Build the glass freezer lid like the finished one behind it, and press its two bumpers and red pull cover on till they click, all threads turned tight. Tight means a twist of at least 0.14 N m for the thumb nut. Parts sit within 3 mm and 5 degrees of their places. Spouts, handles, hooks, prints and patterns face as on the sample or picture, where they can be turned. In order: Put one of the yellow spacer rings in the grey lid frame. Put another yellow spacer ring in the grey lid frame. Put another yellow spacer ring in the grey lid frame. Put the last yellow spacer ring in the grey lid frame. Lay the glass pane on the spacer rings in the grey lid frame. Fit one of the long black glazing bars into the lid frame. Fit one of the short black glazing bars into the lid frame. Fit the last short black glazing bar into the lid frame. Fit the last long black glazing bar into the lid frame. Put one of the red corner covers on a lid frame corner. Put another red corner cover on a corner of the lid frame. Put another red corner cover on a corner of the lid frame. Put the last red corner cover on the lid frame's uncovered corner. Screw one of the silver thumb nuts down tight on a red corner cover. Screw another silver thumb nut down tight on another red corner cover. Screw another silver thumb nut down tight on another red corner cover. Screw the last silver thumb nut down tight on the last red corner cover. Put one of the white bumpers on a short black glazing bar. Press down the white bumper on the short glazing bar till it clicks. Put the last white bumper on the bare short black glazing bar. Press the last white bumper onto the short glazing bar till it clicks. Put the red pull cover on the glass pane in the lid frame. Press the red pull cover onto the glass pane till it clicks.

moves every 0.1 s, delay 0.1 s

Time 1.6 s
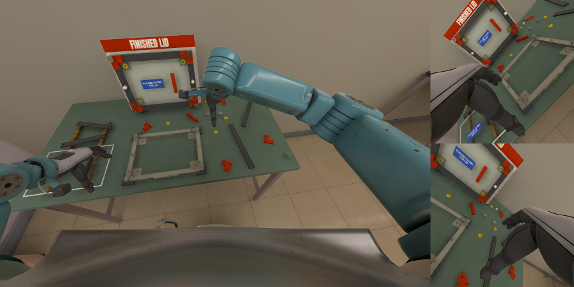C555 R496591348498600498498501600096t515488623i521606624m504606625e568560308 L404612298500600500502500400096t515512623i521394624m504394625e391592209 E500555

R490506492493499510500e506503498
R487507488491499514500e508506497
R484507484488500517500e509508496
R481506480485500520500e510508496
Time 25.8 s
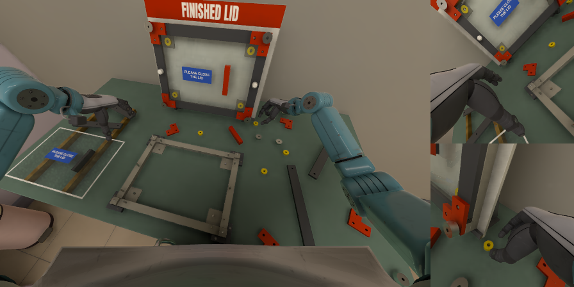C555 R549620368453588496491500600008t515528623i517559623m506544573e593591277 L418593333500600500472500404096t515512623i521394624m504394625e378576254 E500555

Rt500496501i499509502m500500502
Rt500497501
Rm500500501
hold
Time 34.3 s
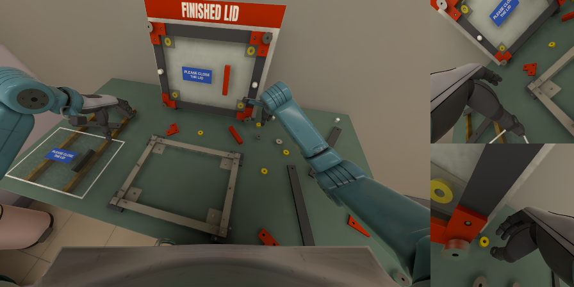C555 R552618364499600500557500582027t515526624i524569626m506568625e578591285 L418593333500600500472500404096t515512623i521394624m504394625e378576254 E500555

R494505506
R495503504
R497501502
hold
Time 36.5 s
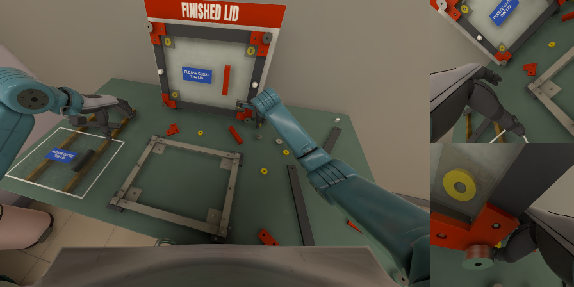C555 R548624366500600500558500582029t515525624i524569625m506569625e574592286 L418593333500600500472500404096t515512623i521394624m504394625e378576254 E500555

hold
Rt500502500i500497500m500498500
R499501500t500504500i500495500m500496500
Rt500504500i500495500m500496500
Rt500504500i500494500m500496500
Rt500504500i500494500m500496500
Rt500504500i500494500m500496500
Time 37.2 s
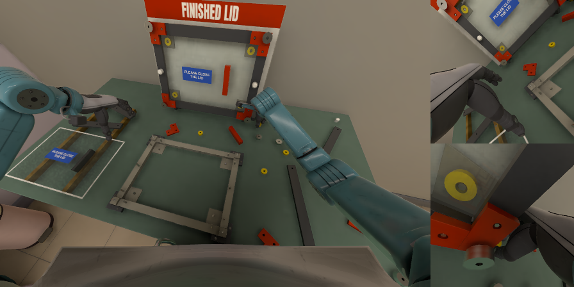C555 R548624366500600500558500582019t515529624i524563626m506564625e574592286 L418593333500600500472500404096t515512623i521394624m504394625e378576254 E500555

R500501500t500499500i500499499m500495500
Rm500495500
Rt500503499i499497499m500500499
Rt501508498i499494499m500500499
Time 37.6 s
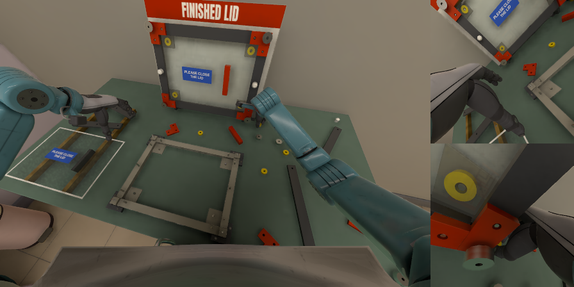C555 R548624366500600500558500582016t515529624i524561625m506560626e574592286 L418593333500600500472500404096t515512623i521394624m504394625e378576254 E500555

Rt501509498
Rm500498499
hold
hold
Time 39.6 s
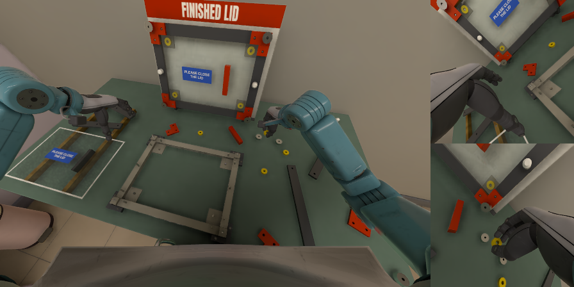C555 R546606338500600500501500600014t515531624i524560626m506560625e595594273 L418593333500600500471500404096t515512623i521394624m504394625e378576254 E500555

R487499492499480501500
R487500492500481501500
R487500492500481500500
R487500492500481500500
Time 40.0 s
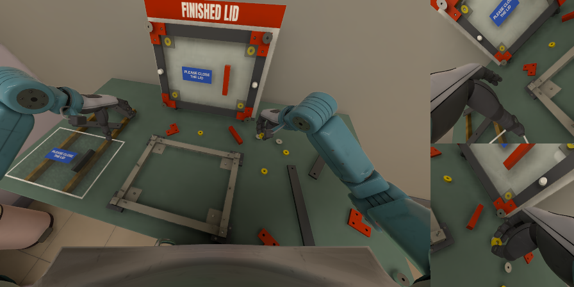C555 R541606335500600500477500597014t515531624i524560626m506560625e597593272 L418593333500600500471500404096t515512623i521394624m504394625e378576254 E500555

R487500492500481500500
R487500492500481501500
R487500492499481501500
R487500493499481500500
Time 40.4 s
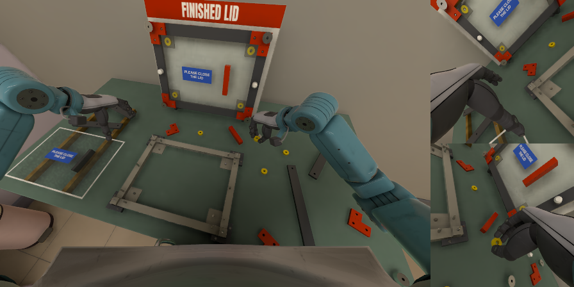C555 R535606331500600499447500585014t515531624i524560626m506560625e599591272 L418593333500600500472500404096t515512623i521394624m504394625e378576254 E500555

R487500493500481500500
R487500492500481500500
R487500492500481500500
R487500492500481500500
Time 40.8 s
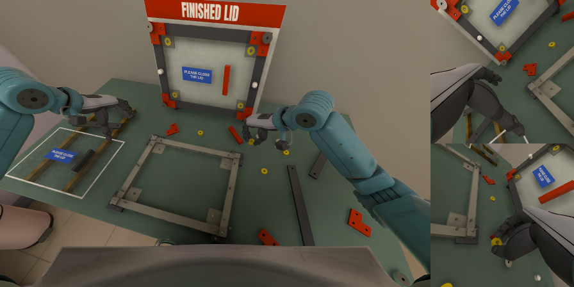C555 R529606328501600499426501567014t515531624i524560626m506560625e599590274 L418593333500600500472500404096t515512623i521394624m504394625e378576254 E500555

R487500492500481501500i499494498m500499500
R487500492499481501500
R487500493499481500500
R487500493500481500500
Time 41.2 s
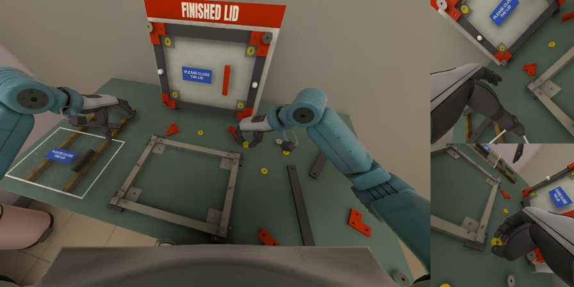C555 R524606324500600499410501544014t515531624i525559625m506561625e597589277 L418593333500600500472500404096t515512623i521394624m504394625e378576254 E500555

R487500492500481500500t502504499i499496499
R487500492500481500500m500499500
R487500492499481500500
R487500493499481500500
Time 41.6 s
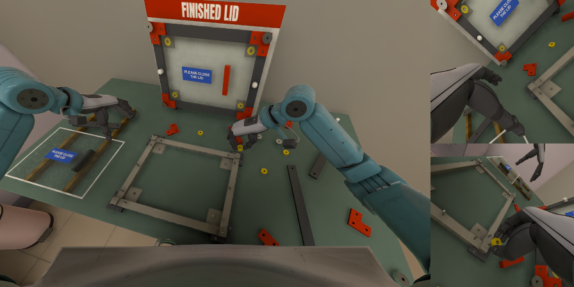C555 R519606321501600499401501517015t515530624i524559626m506560625e594588281 L418593333500600500472500404096t515512623i521394624m504394625e378576254 E500555

R487501492500481501500
R487502492500481501500
R487504492500481500500
R488506493500481500500
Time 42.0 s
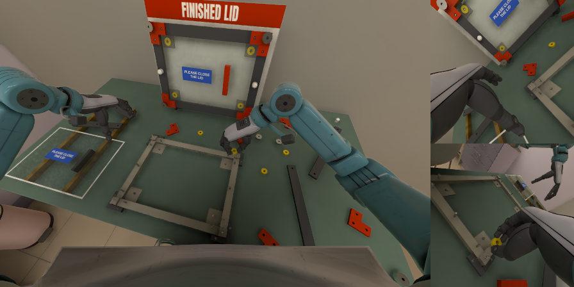C555 R513607318500600499401500489015t515530624i524559626m506560625e588587285 L418593333500600500472500404096t515512623i521394624m504394625e378576254 E500555

R489508494500481500500
R491511495500482500500
R493516496500485500500
R495521497500489500500
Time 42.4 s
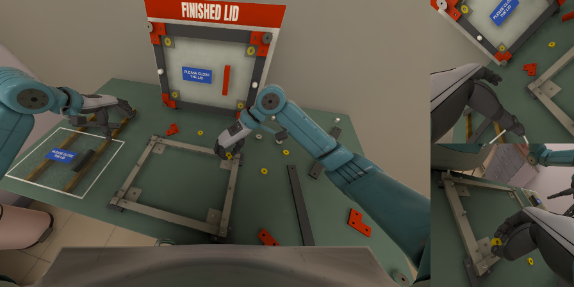C555 R509612315500600499407500464015t515530624i524559626m506560625e583587287 L418593333500600500472500404096t515512623i521394624m504394625e378576254 E500555

R497522498500494500500
R499520499
R500512500
hold
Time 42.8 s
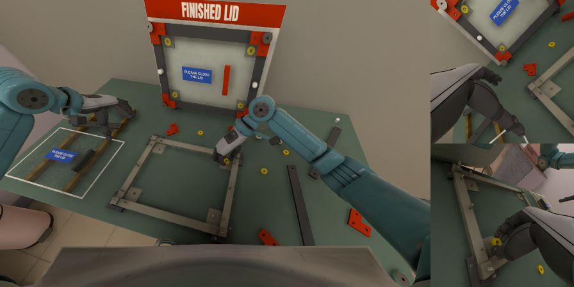C555 R508620315500600499409500459015t515530624i524559626m506560625e582589286 L418593333500600500472500404096t515512623i521394624m504394625e378576254 E500555

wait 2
R500501499
R498503498
R498504498
R498505499
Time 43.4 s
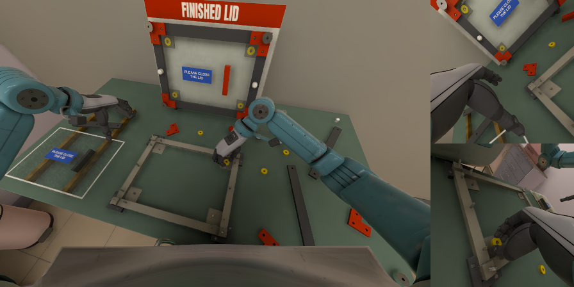C555 R508621314500600499409500459015t515530624i524559626m506560625e582590285 L418593333500600500472500404096t515512623i521394624m504394625e378576254 E500555

R500506500
R500506500
R500506500
R500505500
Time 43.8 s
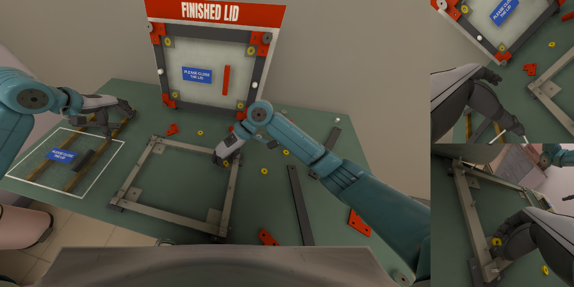C555 R508623314500600499409500459015t515530624i524559626m506560625e582590285 L418593333500600500472500404096t515512623i521394624m504394625e378576254 E500555

R500500500
Rt501506499
Ri499495499
hold
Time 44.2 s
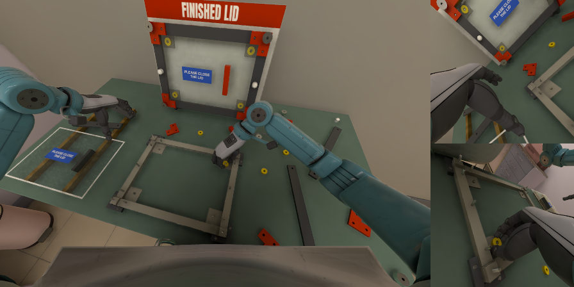C555 R508623314500600499409500459015t515530624i524559626m506560625e582590285 L418593333500600500472500404096t515512623i521394624m504394625e378576254 E500555

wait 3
Rt500503500i499498500
Rt500499500i500501500m500501500
hold
Rt500498500i500502500m500502500
Rt500498500i500502500m500503500
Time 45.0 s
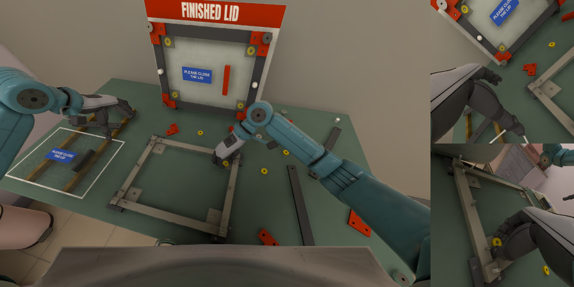C555 R508623314500600499409500459018t515528625i524560626m506561625e582590285 L418593333500600500472500404096t515512623i521394624m504394625e378576254 E500555

Rt500497500i500503500m500503500
Rt501499500i500504500
Rt501501500
Ri500503500
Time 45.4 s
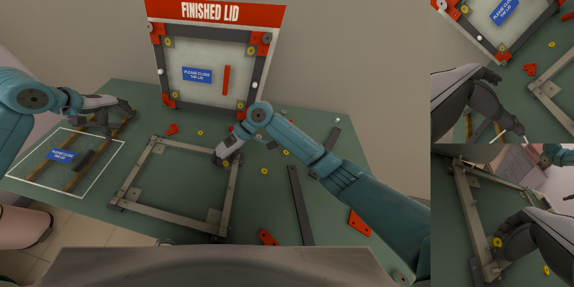C555 R508623314500600499409500459022t515527625i524564626m506564625e582590285 L418593333500600500472500404096t515512623i521394624m504394625e378576254 E500555

Rt500501500
R500492500
R501480500t500501500
R507468502500503500500t500497500i500505500m500504500
R516462504500506500500t500497500i500504500
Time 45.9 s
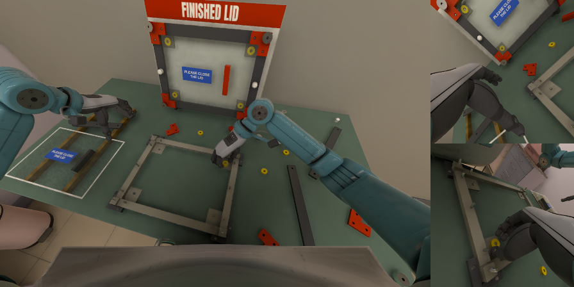C555 R508618314500600499409500459022t515528625i524565626m506565625e583588286 L418593333500600500472500404096t515512623i521394624m504394625e378576254 E500555

R529468506500507500500t500498500
R541480508500508500500
R549492510500508500500
R551498511500508500500
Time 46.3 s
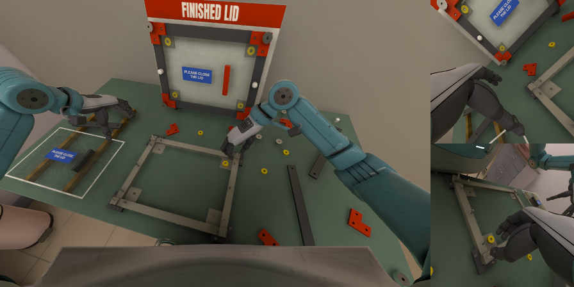C555 R522606317500600500405500470028t515525625i524569626m506568625e595584284 L418593333500600500471500404096t515512623i521394624m504394625e378576254 E500555

R551500511500508500500i500499500
R552500511500508500500
R552500511500508500500
R552501511500508499500
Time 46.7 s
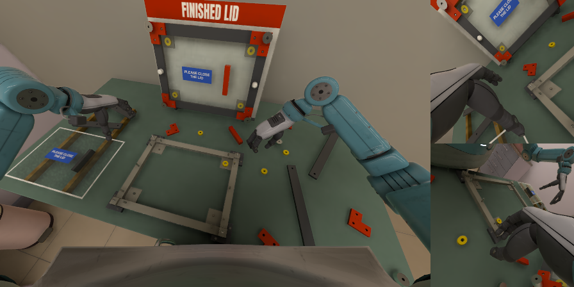C555 R544606322500600500402500481028t515525625i524568626m506568625e608580276 L418593333500600500471500404096t515512623i521394624m504394625e378576254 E500555

R550504511500508499500
R548509510500508500500
R539517508500507500500
R525526505500505499500
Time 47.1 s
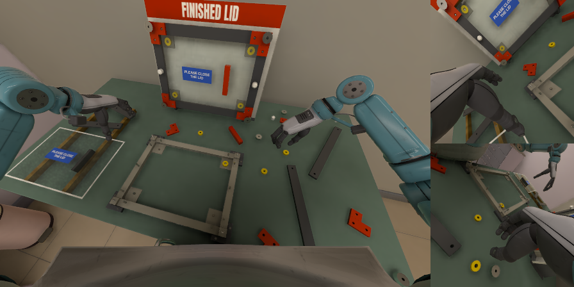C555 R562608327500600500400500491028t515525625i524568626m506568625e614577270 L418593333500600500471500404096t515512623i521394624m504394625e378576254 E500555

R512528503500503499500
R504524501
R501516500
hold
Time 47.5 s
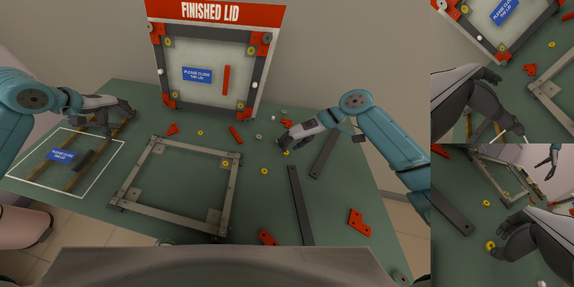C555 R569619328500600500400500496028t515525625i524568626m506568625e615579267 L418593333500600500472500404096t515512623i521394624m504394625e378576254 E500555

R499502500
R499500500
hold
R500500500
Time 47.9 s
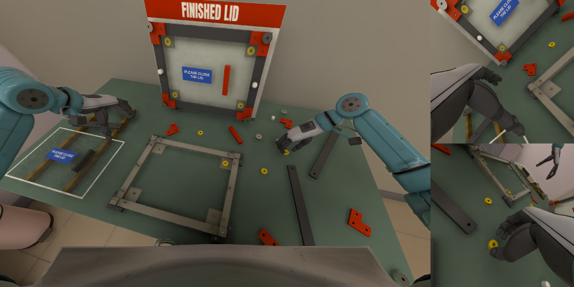C555 R569620328500600500400500496028t515525625i524568626m506568625e615579267 L418593333500600500472500404096t515512623i521394624m504394625e378576254 E500555

R500503500
R500506500
R500509500
R500509500
R500507500
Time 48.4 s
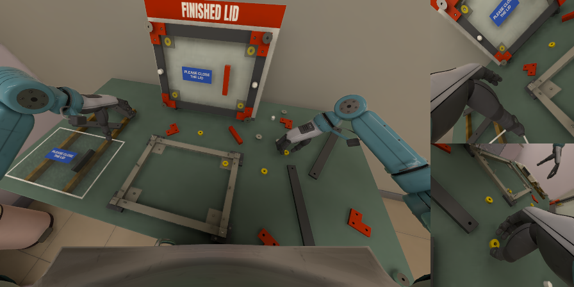C555 R569622328500600500400500496028t515525625i524568626m506568625e615580266 L418593333500600500472500404096t515512623i521394624m504394625e378576254 E500555

R500504500t500504500i500495500m500497500
R500503500t500506500i500494500m500495500
Ri499493500m500495500
Rt500505500i499493500m500495500
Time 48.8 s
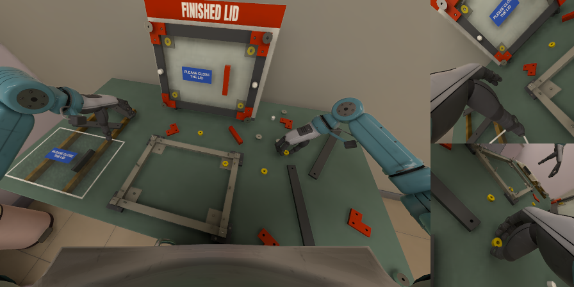C555 R569624328500600500400500496020t515529625i524564626m506565625e614581266 L418593333500600500472500404096t515512623i521394624m504394625e378576254 E500555

Rt500505500i500493500m500495500
Rt500500499i500494499m500499500
Rt500505498i499496498m500498498
Rt501509497m500497498
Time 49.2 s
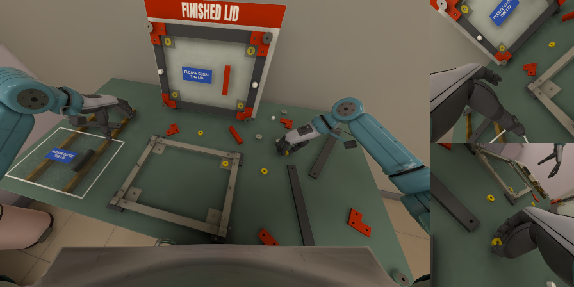C555 R569624328500600500400500496016t515530625i524559626m506562626e614581266 L418593333500600500472500404096t515512623i521394624m504394625e378576254 E500555

Rm500498499
hold
R500493500t501507498
R500481500m500497499
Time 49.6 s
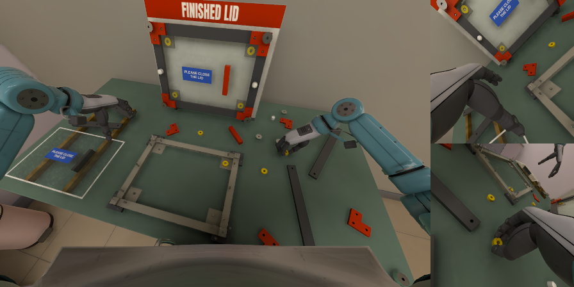C555 R569624328500600500400500496014t515531624i524560626m507562625e614581266 L418593333500600500471500404096t515512623i521394624m504394625e378576254 E500555

R500470500t501506499
R500465500t501505499m500498499
R500467500
R500474500
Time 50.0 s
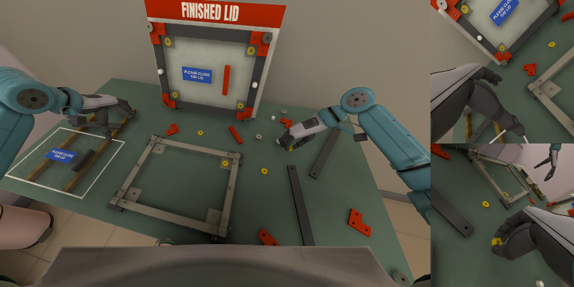C555 R569614328500600500400500496015t515531624i524560626m507562625e616578267 L418593333500600500471500404096t515512623i521394624m504394625e378576254 E500555

R500484500
hold
hold
R500500500
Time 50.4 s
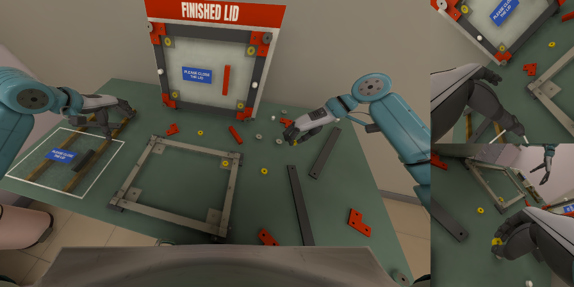C555 R569606328500600500400500496015t515531624i524560626m507562625e616575269 L418593333500600500472500404096t515512623i521394624m504394625e378576254 E500555

hold
B500501499
B498504493
B495510483
B493518471
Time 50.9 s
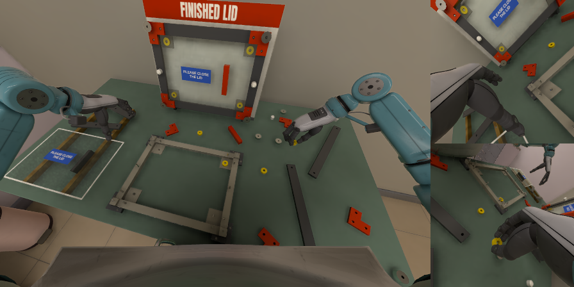C555 R569606328500600500400500496015t515531624i524560626m507562625e616575269 L418593332500600500472500404096t515512623i521394624m504394625e377576253 E500555

B490525460
B488531451
B486536442
B485540435
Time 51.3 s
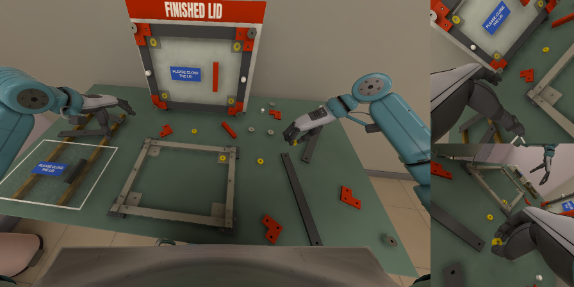C555 R569606328500600500400500496015t515531624i524560626m507562625e616575269 L418593333500600500472500404096t515512623i521394624m504394625e378576254 E500555

B484544430
B483547426
B482548424
B483547424
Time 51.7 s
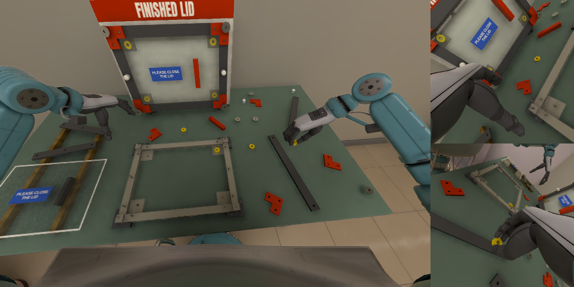C555 R569606328500600500400500496015t515531624i524560626m507562625e617575269 L418593333500600500472500404096t515512623i521394624m504394625e378576254 E500555

B483546425
B484544428
B485541434
B486537441
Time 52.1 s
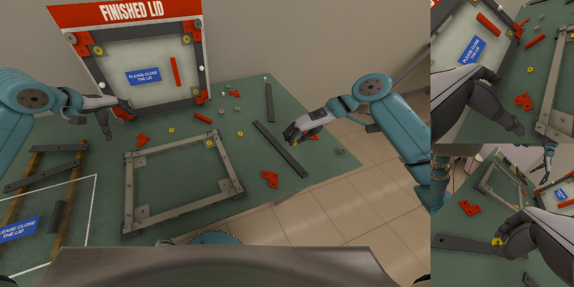C555 R569606328500600500400500496015t515531624i524560626m507562625e617575269 L418593333500600500472500404096t515512623i521394624m504394625e378576254 E500555

B488532449
B490526458
B492520468
B494513479
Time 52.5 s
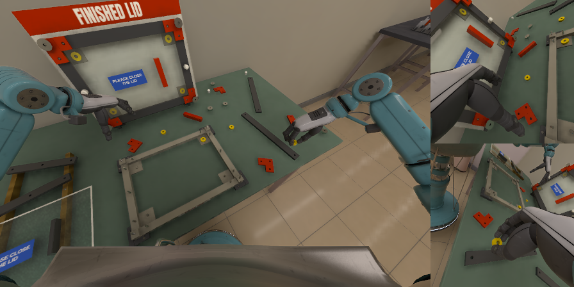C555 R569606328500600500400500496015t515531624i524560626m507562625e617575269 L418593333500600500471500404096t515512623i521394624m504394625e378576254 E500555

B497505491
hold
hold
hold
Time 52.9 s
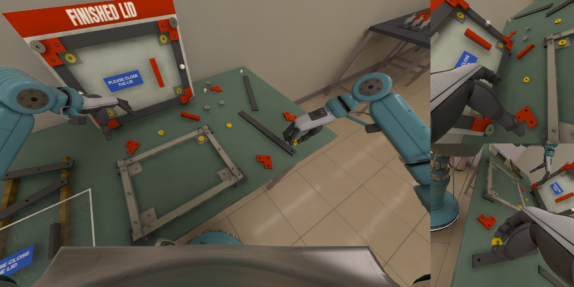C555 R569606328500600500400500496015t515531624i524560626m507562625e616575269 L418593333500600500472500404096t515512623i521394624m504394625e378576253 E500555

hold
hold
hold
R488500496
R474500491500501500500
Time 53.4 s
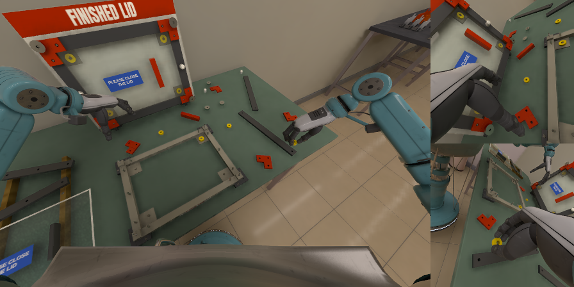C555 R569606328500600500400500496015t515531624i524560626m507562625e616575269 L418593333500600500472500404096t515512623i521394624m504394625e378576254 E500555

R461500486500504500500
R454500483500506500500
R450501481500506500500
R449500481500506501500t501506498
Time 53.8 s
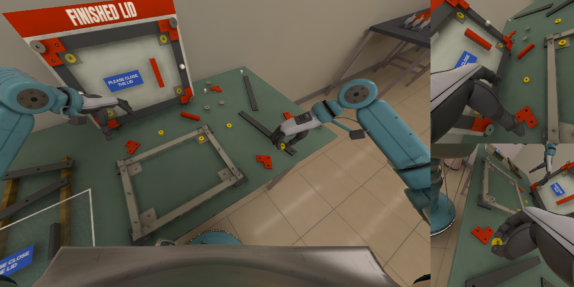C555 R552606322501600500400501502015t515531624i524560626m507562625e613580269 L418593333500600500472500404096t515512623i521394624m504394625e378576254 E500555

R449500482500507501500t501506499i500498500
R449500482500507501500
R449500482500507500500t500507499i500496499
R449501482500506500500t500507498m499497499
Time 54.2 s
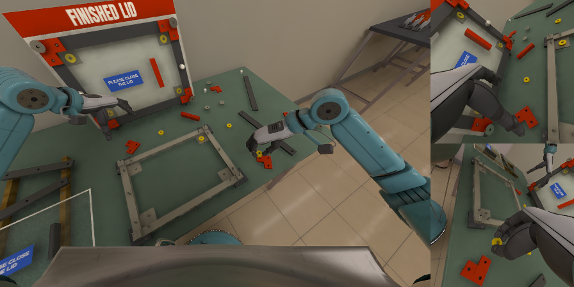C555 R530606313501600500401501512015t516531624i524560626m507562625e604586273 L418593333500600500472500404096t515512623i521394624m504394625e378576254 E500555

R451504482500506501500
R454510483500506501500t501507498
R466520487499506500500m500497499
R478527492500504500500
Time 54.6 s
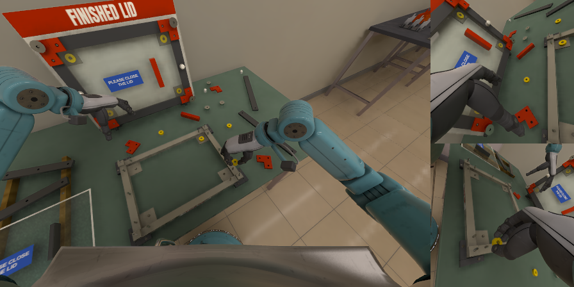C555 R511609306501600500402501521014t515532624i525560626m506562625e592593276 L418593333500600500472500404096t515512623i521394624m504394625e378576254 E500555

R490527496500502500500t501506499
R497522498500501501500
R500513500
Ri499497499
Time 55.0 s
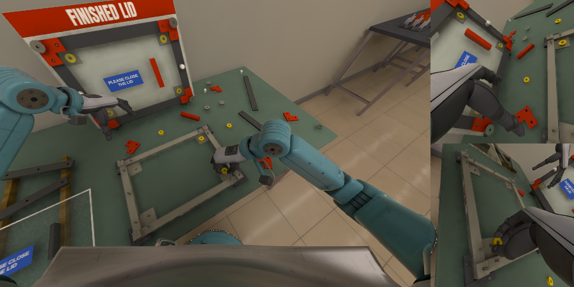C555 R507619304500600499403501524014t515532625i525559626m506562625e591596272 L418593333500600500471500404096t515512623i521394624m504394625e378576254 E500555

hold
hold
R500501500500500498500
R499503499499500495500
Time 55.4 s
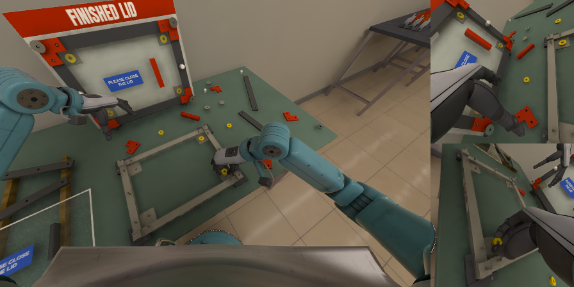C555 R507620304500600499403501524014t515532625i524560626m506562625e591596272 L418593333500600500472500404096t515512623i521394624m504394625e378576254 E500555

R498505499498500495500
R499506500
R501505500500500499500
R501505500
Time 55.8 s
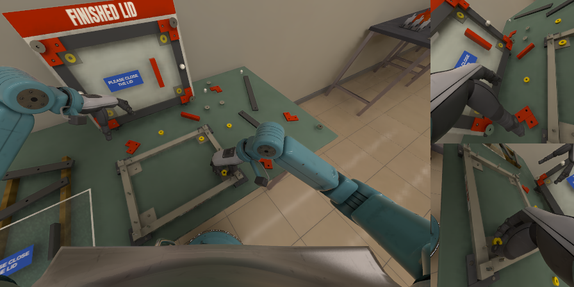C555 R507622304506600498403506524014t515532625i524560626m506562625e589597273 L418593333500600500472500404096t515512623i521394624m504394625e378576254 E500555

R500506500
R500505500
R501500500t501508498i499497499
hold
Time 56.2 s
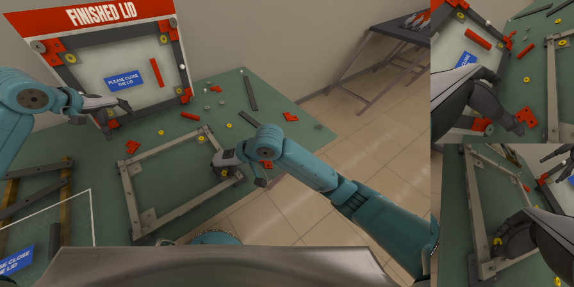C555 R506623304506600498403506524014t515531625i524559625m506562625e589597273 L418593333500600500472500404096t515512623i521394624m504394625e378576254 E500555

hold
R500500500
hold
hold
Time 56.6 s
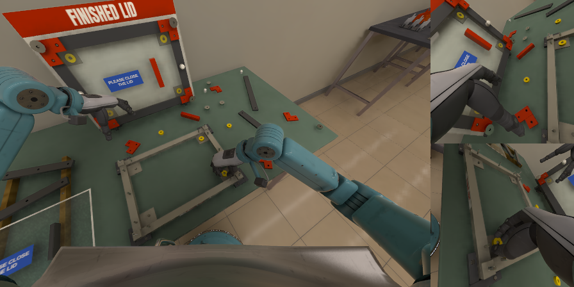C555 R507623304506600498403506524014t515532625i524559626m506562625e589597273 L418593333500600500472500404096t515512623i522395624m505394625e378576254 E500555

hold
hold
Li501500500m501500500
Li502500500m502500500
Li502500500
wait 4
Rt501505499i499497500m500499500
Rt500501500i500499500
Rt500499500i500501500m500501500
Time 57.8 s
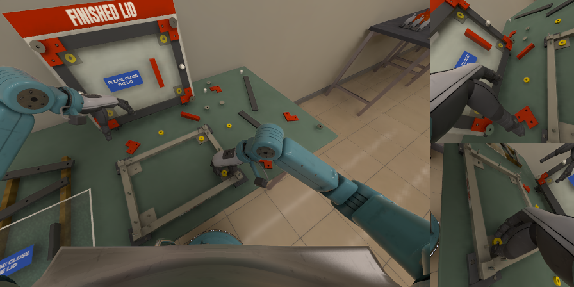C555 R507623304506600498403506524015t515531625i524560626m506562625e589597273 L418593333500600500472500404096t515512623i523394624m506394625e378576254 E500555

Rt500499500i500502500m500501500
Rt500498500i500503500m500502500
Rt500498500i500503500m500503500
Rt500497500i500504500
